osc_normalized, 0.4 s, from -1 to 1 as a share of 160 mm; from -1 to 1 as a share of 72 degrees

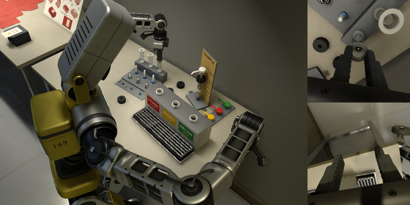R 449 -340 243, 0 0 -100, -96 -29 0, 50. L 510 410 159, 0 0 -100, 55 83 0, 21. Base. Camera -2 -694 1062, 28 64 -72, 92 -40 0

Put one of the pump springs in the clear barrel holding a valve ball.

[0.000, 0.000, 0.000, 0.000, 0.000, 0.000, 0.10, -0.003, -0.002, 0.037, -0.001, 0.000, -0.004, 0.50, 0.000, 0.000, 0.000]
